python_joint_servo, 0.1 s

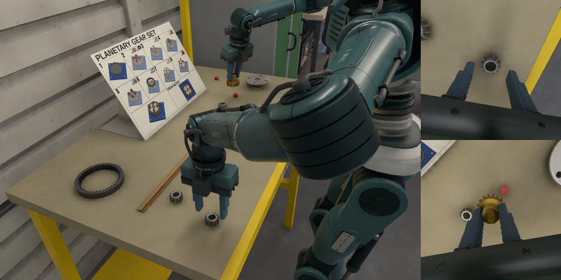R joints 72 44 -84 103 -117 85 -93, 487 -206 105, 20 -10 -98, -46 -89 0, 24. L joints 80 87 -113 123 70 -64 -49, 297 380 45, 0 0 -100, -100 0 0, 49. Torso joints 491. Base. Camera 58 828 563, 39 -74 -55, -90 -44 -4
right.servo_j([1.252, 0.773, -1.473, 1.802, -2.043, 1.485, -1.618])
right.gripper.move(0.024)
left.servo_j([1.401, 1.518, -1.968, 2.142, 1.230, -1.109, -0.864])
left.gripper.move(0.049)
torso.move(0.491)
base.move(0.000, 0.000, 0.000)

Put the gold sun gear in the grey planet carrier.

right.servo_j([1.253, 0.692, -1.472, 1.882, -2.045, 1.562, -1.459])
right.gripper.move(0.013)
left.servo_j([1.398, 1.515, -1.970, 2.140, 1.225, -1.105, -0.860])
